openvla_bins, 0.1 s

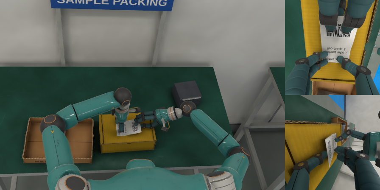R -15 131 1616, -92 30 25, -37 -53 -76, 22, tips 0 -20 145, 12 18 146, -12 18 147. L -103 139 1619, -10 57 82, 13 82 -55, 22, tips 0 20 145, 12 -19 146, -12 -20 147. Base. Camera 2250, 11 -61 -79

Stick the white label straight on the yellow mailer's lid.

136 127 128 128 128 128 68 128 126 128 128 130 128 128 130 128 128 128 128 128 128 128 49 128 128 128 128 128 128 128 128 128 128 128 128
